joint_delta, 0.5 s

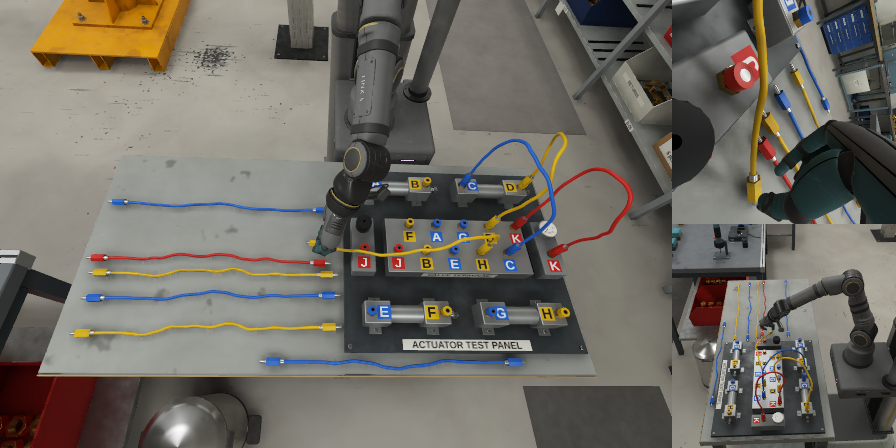R joints 32 14 25 110 -46 36 26, 487 -138 866, -22 -36 -91, 97 -20 -16, 12, tips 13 22 105, 13 56 105, 5 37 63. Torso joints 429. Base. Camera 754 -136 1482, -44 5 -89, 0 100 5

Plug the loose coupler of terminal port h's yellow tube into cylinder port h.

R462529455527402477650501t500500500i500499500m500499500 B500500500
